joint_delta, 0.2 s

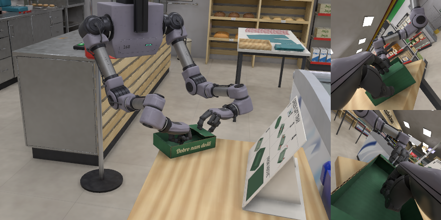R joints 26 -9 82 48 -95 -75, 538 -31 14, 7 33 -94, 3 94 33, 0, tips 21 44 80, 20 37 119, 5 44 75, -11 40 67, -27 37 59. L joints 28 7 76 83 -96 -77, 527 88 52, -2 -63 -78, 2 78 -63, 43, tips 15 -18 124, 23 -75 125, 5 -78 126, -11 -40 66, -27 -38 60. Torso joints 417. Base. Camera 1658 -868 693, -78 51 -35, 54 84 3

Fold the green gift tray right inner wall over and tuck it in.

R495500497500503495500t500499500i500504502m500500500r500500500l500500500 L495488519449491510499t500500500i500500500m500503500r500499501l500500501 B500500500
